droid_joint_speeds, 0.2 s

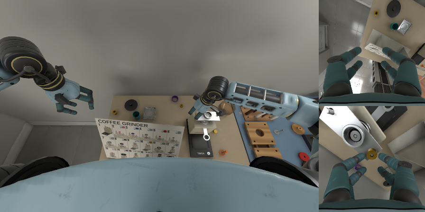R joints 57 60 -83 121 -117 76 105, 381 -194 962, 5 5 -100, -75 67 -1, 28, tips 19 -22 131, 19 22 131, -19 22 131, -19 -21 131. L joints 98 88 -95 137 -88 92 -21, 332 297 1125, 0 0 -100, 35 -94 0, 44, tips 19 30 131, 19 -30 131, -19 -31 131, -19 30 131. Torso joints 843. Base. Head 0 62. Camera 117 0 1524, 47 0 -88, 0 -100 0

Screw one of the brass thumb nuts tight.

[0.21, 0.00, -0.24, 0.01, 0.19, -0.04, -2.05, 0.75, 0.000, 0.000, 0.000, 0.000, 0.000, 0.000, 0.000, 0.000, 0.000, 0.000, 0.000, 0.000, 0.01, 0.00, 0.00, 0.00, 0.01, 0.01, 0.00, 0.60, 0.000, 0.000, 0.000, 0.000, 0.000, 0.000, 0.000, 0.000, 0.000, 0.000, 0.000, 0.000, -0.002, 0.000, 0.000, 0.00, 0.00, 0.00]
